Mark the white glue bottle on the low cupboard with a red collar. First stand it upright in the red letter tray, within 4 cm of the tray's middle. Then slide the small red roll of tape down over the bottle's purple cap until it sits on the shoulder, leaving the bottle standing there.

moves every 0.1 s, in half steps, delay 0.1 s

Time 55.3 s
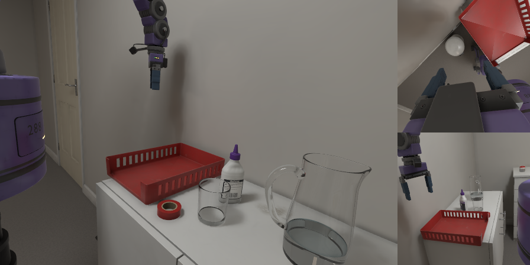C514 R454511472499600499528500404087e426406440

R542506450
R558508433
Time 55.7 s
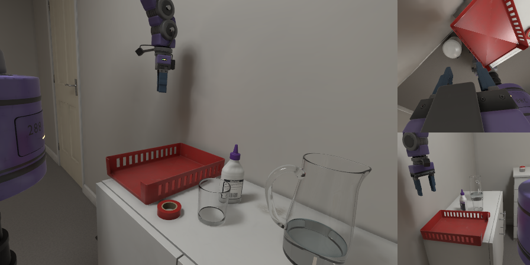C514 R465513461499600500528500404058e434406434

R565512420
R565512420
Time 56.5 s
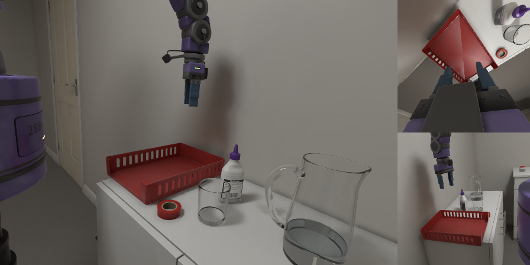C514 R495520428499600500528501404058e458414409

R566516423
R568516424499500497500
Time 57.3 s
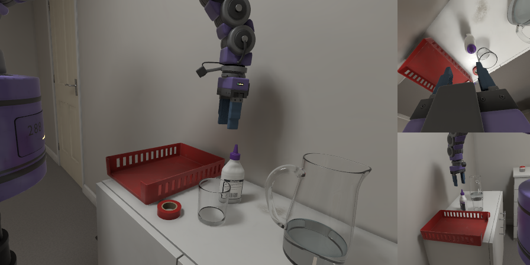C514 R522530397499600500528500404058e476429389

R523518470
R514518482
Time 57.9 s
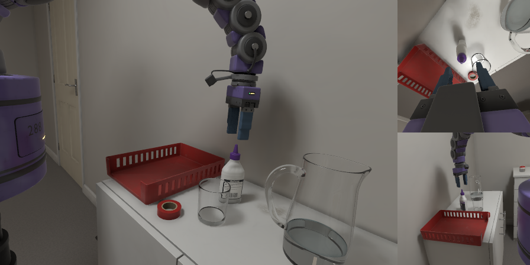C514 R528534391499600500528500404058e480436386

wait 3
R498496499
R498494499
hold
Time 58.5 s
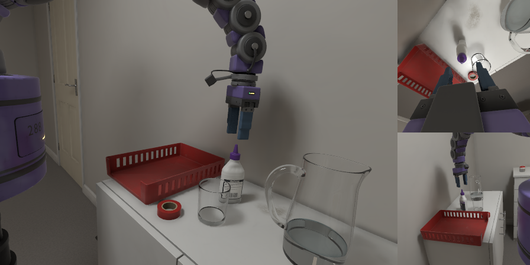C514 R528534391499600500528500404058e480436386

hold
R498500499
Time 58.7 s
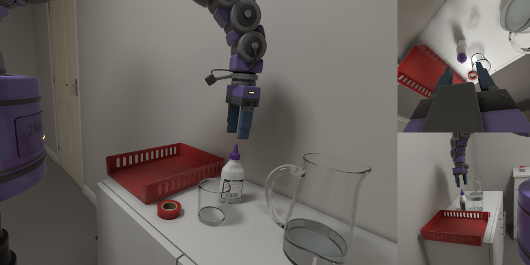C514 R528534391499600500528500404058e480435386

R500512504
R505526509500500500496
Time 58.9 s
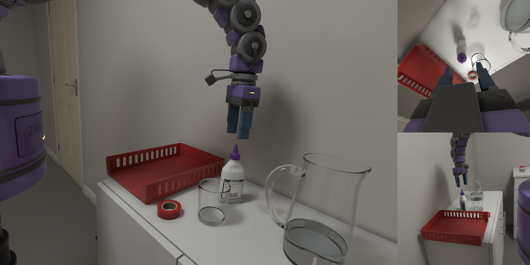C514 R528534391499600500528500404058e480437386

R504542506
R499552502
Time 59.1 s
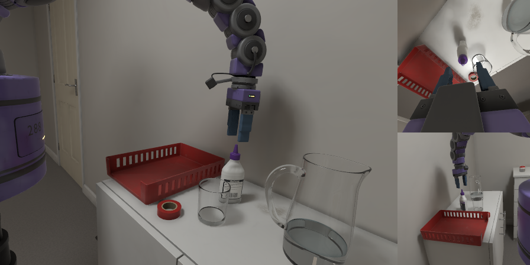C514 R529538392499600500528500404054e482441388

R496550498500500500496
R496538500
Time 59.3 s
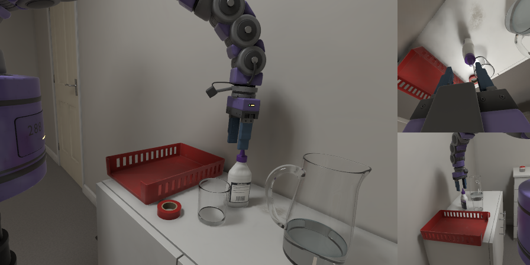C514 R529544393499600500528500404050e483445388

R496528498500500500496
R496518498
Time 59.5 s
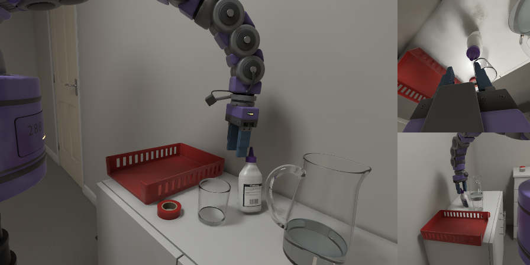C514 R529548393499600500528500404046e483448389

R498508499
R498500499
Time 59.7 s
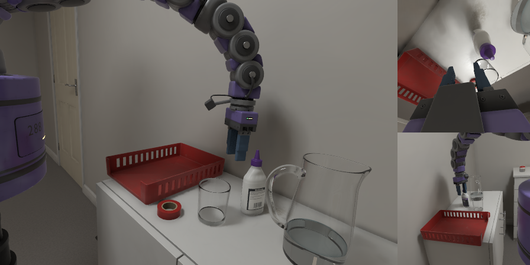C514 R529550393499600500528500404046e484449389

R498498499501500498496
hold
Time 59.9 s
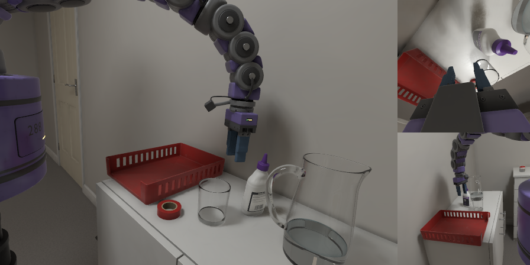C514 R529550393499600500528500404046e484449389

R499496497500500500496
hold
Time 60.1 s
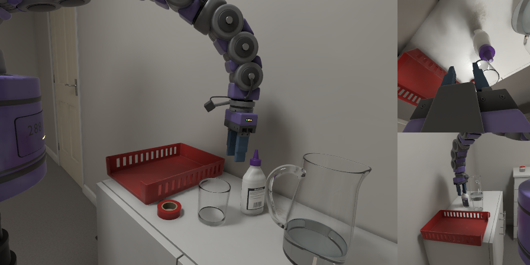C514 R529551393499600500528500404042e484449388

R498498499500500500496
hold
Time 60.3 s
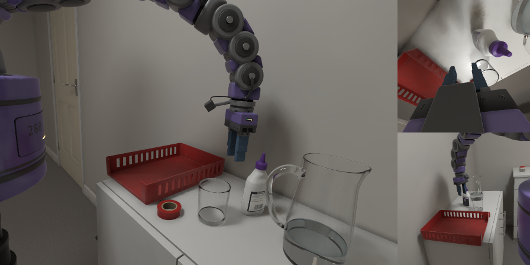C514 R529550392499600500528500404034e484449388

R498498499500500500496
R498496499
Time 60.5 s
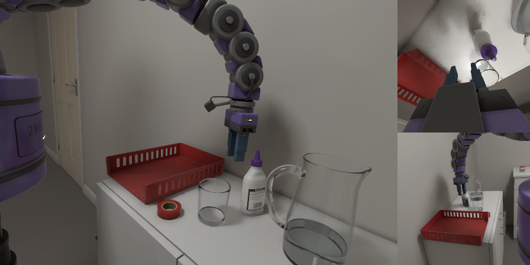C514 R529551392499600500528500404034e484449388

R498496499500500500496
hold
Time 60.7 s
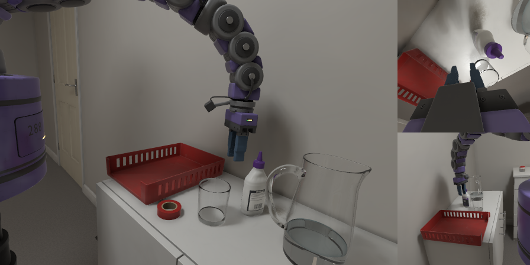C514 R529550393499600500528500404026e484449389

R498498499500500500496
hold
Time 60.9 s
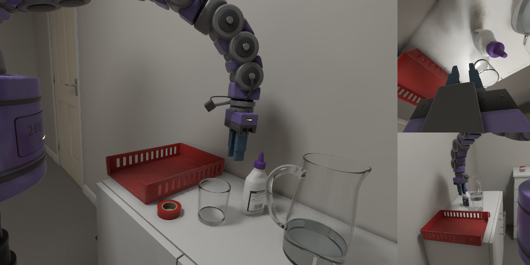C514 R529550392499600500528500404026e484449389

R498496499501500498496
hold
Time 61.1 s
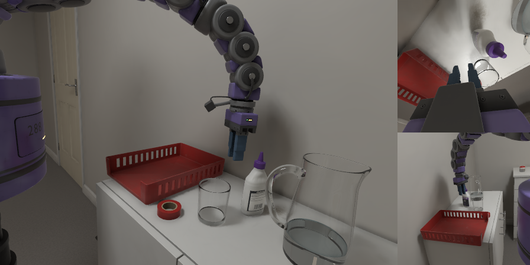C514 R529551393499600500528500404022e484449389

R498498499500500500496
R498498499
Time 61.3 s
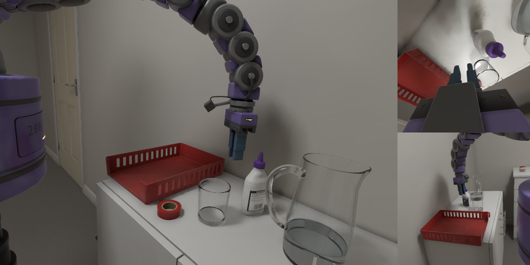C514 R529550393500600500528500404014e484449388

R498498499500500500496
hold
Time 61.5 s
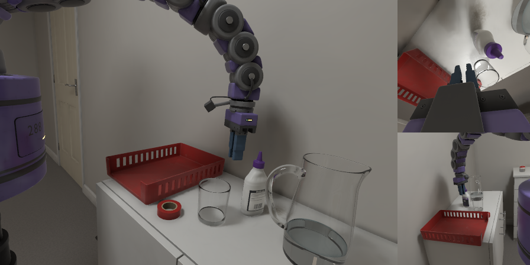C514 R529551393499600500528500404014e484449388

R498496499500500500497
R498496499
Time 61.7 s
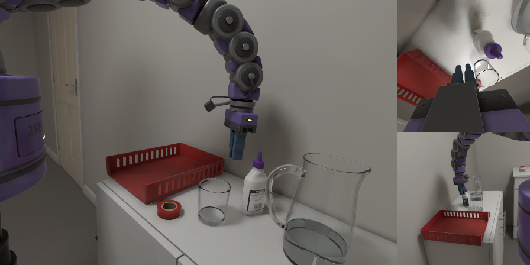C514 R529551393499600500528500404010e484449388

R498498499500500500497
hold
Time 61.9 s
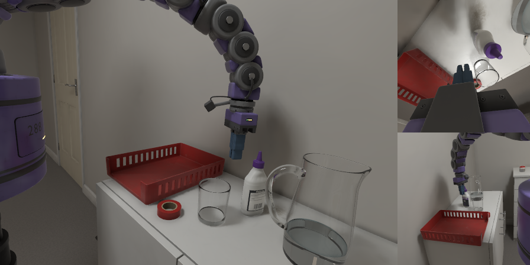C514 R529550393499600500528500404004e484449388

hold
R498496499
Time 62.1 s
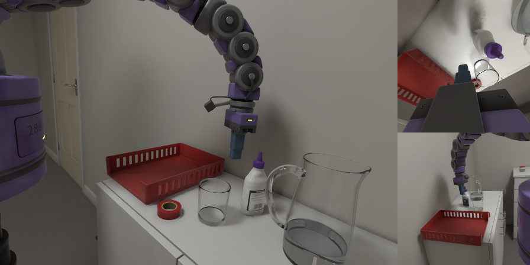C514 R529551393499600500528500404000e484449389

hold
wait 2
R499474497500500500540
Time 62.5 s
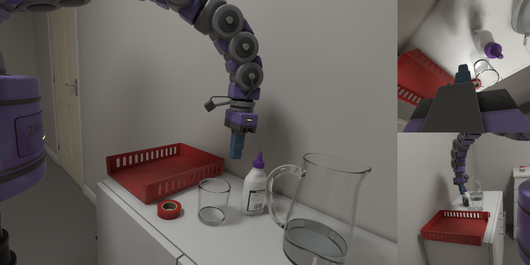C514 R529551393499600500528500404000e484449388

R503450493500500500540
R516430483500500500540
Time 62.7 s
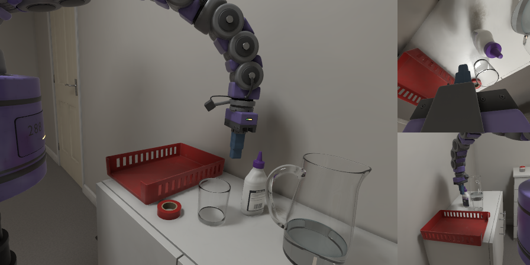C514 R529549392499600500528500404001e483448388

R527424472500500500540
R537432463500500500539
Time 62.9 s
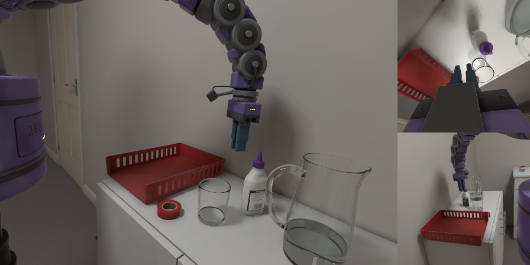C514 R530542391499600500528500404019e483443387

R543450459
R539478462
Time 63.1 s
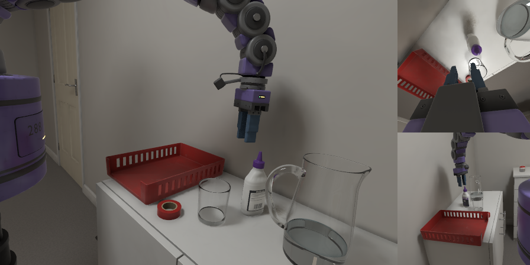C514 R534534387499600500528500404037e484441385

R531502467e524554495
R520512478
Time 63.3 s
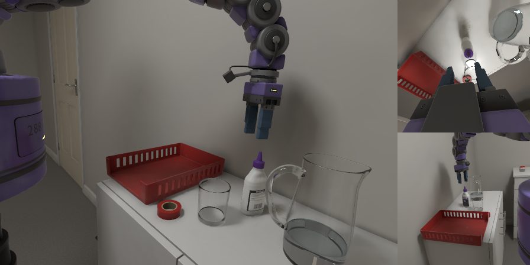C514 R539531383499600500528500404055e486443383

R508516490
R499512497
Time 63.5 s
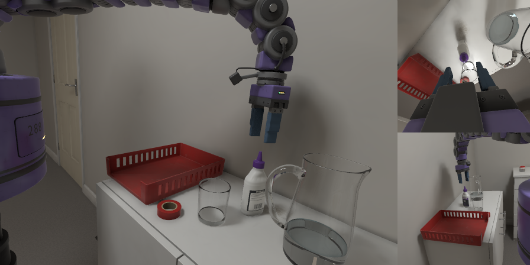C514 R542533380499600500528500404058e487448382

hold
hold
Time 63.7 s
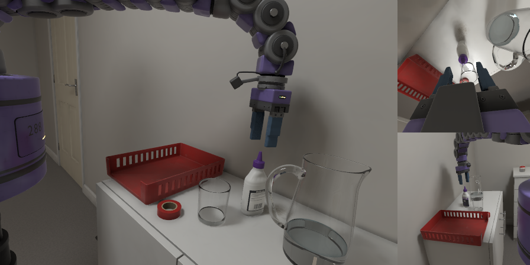C514 R542535380499600500528500404058e488450382

hold
hold
R499520502
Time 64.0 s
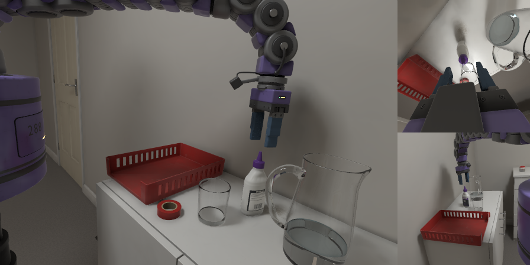C514 R542535380499600500528500404058e488449382

R501544503500500500496
R501556503
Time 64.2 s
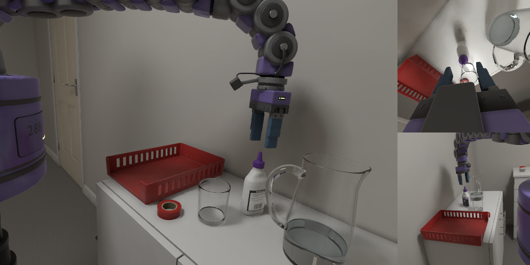C514 R542538380499600500528500404058e489454382

R497556501500500500496
R496546500501500498496
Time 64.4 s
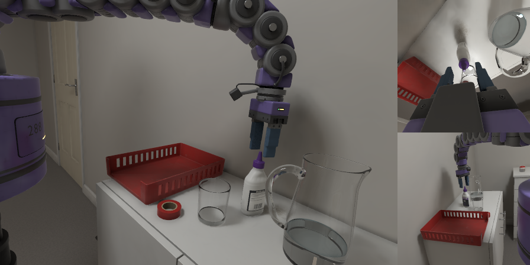C514 R543543380499600500528500404054e489456383

R498528499501500498496
R498510499500500500496
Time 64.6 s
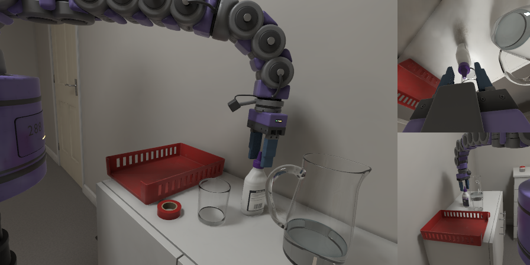C514 R542550380499600500528500404047e490461383

hold
hold
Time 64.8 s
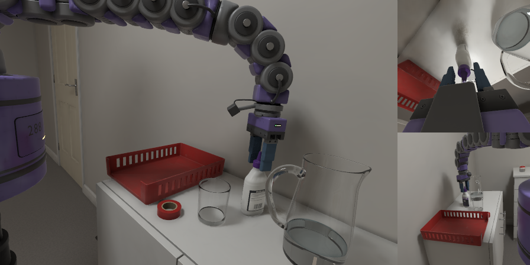C514 R543551380499600500528500404046e490462383

R496498498501500498496
R498498499
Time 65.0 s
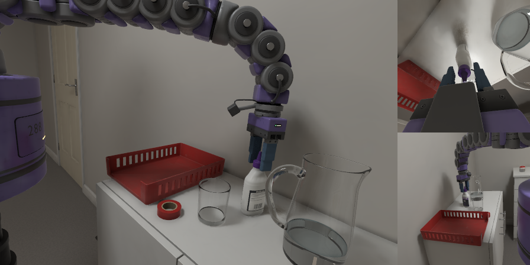C514 R543551380499600500528500404046e490462383

R497496501498500499496
hold
